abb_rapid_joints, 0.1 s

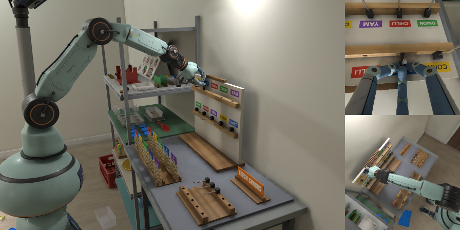R joints -10 32 78 -18 15 -34, 756 118 362, 77 6 -64, 30 85 44, 11, tips 0 -15 146, 13 9 147, 8 -5 130. Torso joints 312. Base. Camera 102 -1073 636, 35 88 -31, 92 -38 -4
MoveAbsJ [-10.3,32.1,78.3,-18.4,15.3,-34.5], vmax, fine, tool0;
g_MoveTo 10.6;
Set_thumb [0.0,-14.7,146.0];
Set_index [13.1,9.3,146.7];
Set_middle [7.7,-4.7,130.2];
Set_torso [312.0];
Set_base [0.0,0.0,0.0];

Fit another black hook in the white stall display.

MoveAbsJ [-10.3,32.3,78.7,-19.3,14.6,-33.6], vmax, fine, tool0;
g_MoveTo 0.0;
Set_thumb [0.0,-8.7,143.6];
Set_index [7.1,2.4,143.7];
Set_middle [7.8,-4.7,130.0];
Set_base [0.2,0.0,0.0];
